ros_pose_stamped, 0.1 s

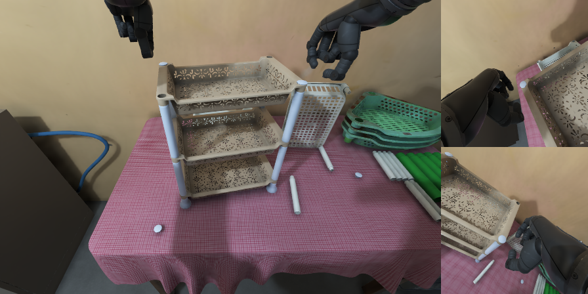R 546 -191 370, 2 10 -99, 98 19 4, 17, tips 17 25 107, 17 70 107, 6 43 74, -9 40 66, -21 39 60. L 617 152 383, -1 0 -100, -98 -21 1, 18, tips 17 -24 107, 17 -70 107, 6 -44 74, -10 -40 66, -21 -39 60. Base. Head 0 31. Camera 172 -1 514, 75 0 -66, 0 -100 0
right_pose: {position: {x: 0.5457, y: -0.1907, z: 0.3702}, orientation: {x: -0.634, y: -0.772, z: -0.045, w: 0.021}}
right_gripper: {position: 0.0167}
right_thumb: {thumb_x: 0.0168, thumb_y: 0.0247, thumb_z: 0.1068}
right_index: {index_x: 0.0169, index_y: 0.0697, index_z: 0.1075}
right_middle: {middle_x: 0.0062, middle_y: 0.0431, middle_z: 0.0740}
right_ring: {ring_x: -0.0095, ring_y: 0.0403, ring_z: 0.0659}
right_little: {little_x: -0.0209, little_y: 0.0390, little_z: 0.0595}
left_pose: {position: {x: 0.6172, y: 0.1520, z: 0.3831}, orientation: {x: 0.777, y: -0.629, z: -0.007, w: 0.003}}
left_gripper: {position: 0.0175}
left_thumb: {thumb_x: 0.0171, thumb_y: -0.0242, thumb_z: 0.1066}
left_index: {index_x: 0.0169, index_y: -0.0698, index_z: 0.1075}
left_middle: {middle_x: 0.0062, middle_y: -0.0435, middle_z: 0.0742}
left_ring: {ring_x: -0.0096, ring_y: -0.0402, ring_z: 0.0662}
left_little: {little_x: -0.0210, little_y: -0.0392, little_z: 0.0595}
base: {forward: 0.0000, left: 0.0000, turn_left: 0.000}
head: {pan: 0.001, tilt: 0.549}

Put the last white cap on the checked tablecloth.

right_pose: {position: {x: 0.5475, y: -0.1705, z: 0.3729}, orientation: {x: -0.631, y: -0.776, z: -0.009, w: 0.004}}
right_gripper: {position: 0.0168}
right_index: {index_x: 0.0169, index_y: 0.0697, index_z: 0.1079}
right_middle: {middle_x: 0.0062, middle_y: 0.0431, middle_z: 0.0741}
right_ring: {ring_x: -0.0095, ring_y: 0.0404, ring_z: 0.0659}
right_little: {little_x: -0.0207, little_y: 0.0389, little_z: 0.0595}
left_pose: {position: {x: 0.6487, y: 0.1435, z: 0.3740}, orientation: {x: 0.774, y: -0.633, z: -0.001, w: -0.003}}
left_gripper: {position: 0.0179}
left_thumb: {thumb_x: 0.0169, thumb_y: -0.0234, thumb_z: 0.1071}
left_index: {index_x: 0.0167, index_y: -0.0698, index_z: 0.1074}
left_middle: {middle_x: 0.0062, middle_y: -0.0435, middle_z: 0.0743}
left_ring: {ring_x: -0.0096, ring_y: -0.0402, ring_z: 0.0663}
left_little: {little_x: -0.0208, little_y: -0.0393, little_z: 0.0596}
base: {forward: -0.0001, left: 0.0001, turn_left: 0.000}
